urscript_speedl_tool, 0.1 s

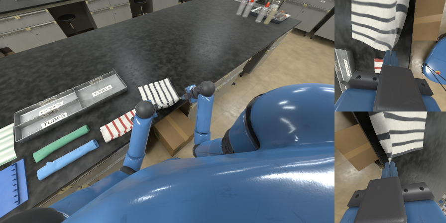R 113 579 459, -32 84 45, -37 -54 75, 2. L -92 579 358, -1 86 52, 39 48 -79, 2. Base. Head -21 59. Camera 1451, 0 86 51, 100 0 0

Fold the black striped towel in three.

speedl(in_tool([-0.034, -0.019, -0.030, -0.15, 0.10, -0.26]), a=5) # right
rq_move(251) # right
speedl(in_tool([0.045, 0.079, -0.041, 0.09, 0.01, -0.27]), a=5) # left
rq_move(254) # left
set_base([0.000, 0.000, 0.00])
set_head([0.00, 0.00])
